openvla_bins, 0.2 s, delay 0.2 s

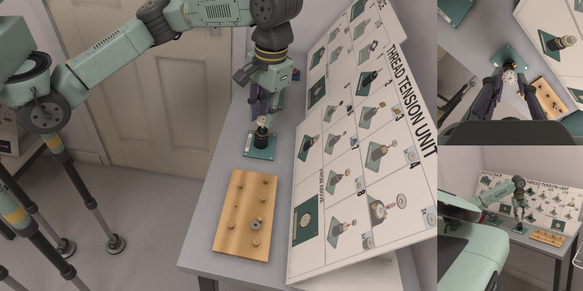R 104 -69 677, 2 71 70, 58 56 -59, 29. Camera 529, -2 -71 -70

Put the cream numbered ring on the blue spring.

128 128 128 128 128 128 52
